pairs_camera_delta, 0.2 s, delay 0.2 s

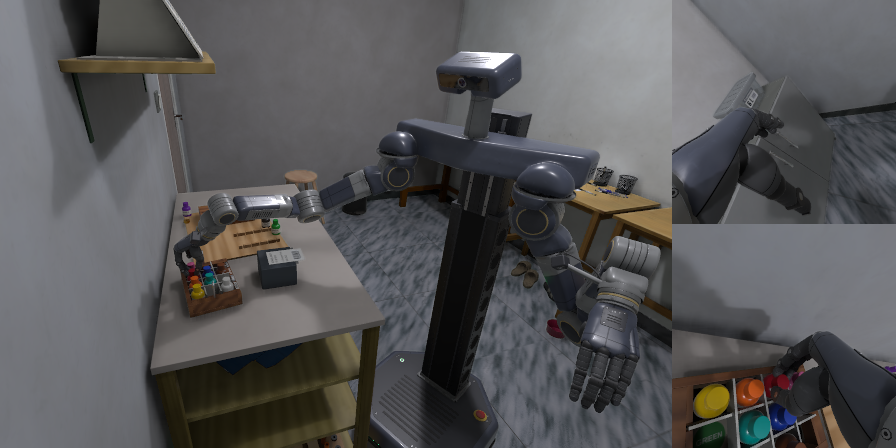R -426 138 1072, -4 89 45, -98 -12 15, 12, tips 15 31 124, 24 57 125, 7 60 125, -10 42 56, -22 42 51. L 428 271 636, -15 95 28, 57 -15 81, 96, tips 15 12 123, 21 -106 124, 4 -106 125, -13 -107 122, -28 -104 102. Base. Camera 680, 3 -90 -44

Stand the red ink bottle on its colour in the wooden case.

R: position x=+0 y=+1 z=+1 grip=+5 thumb thumb_x=+0 thumb_y=-3 thumb_z=+0 index index_x=+0 index_y=+4 index_z=+1 middle middle_x=+1 middle_y=+3 middle_z=+0 ring ring_x=+0 ring_y=+0 ring_z=+0 little little_x=+0 little_y=+0 little_z=+0 | L: position x=+0 y=+0 z=+0 | base forward=+0 left=+0 turn_left=+0.0
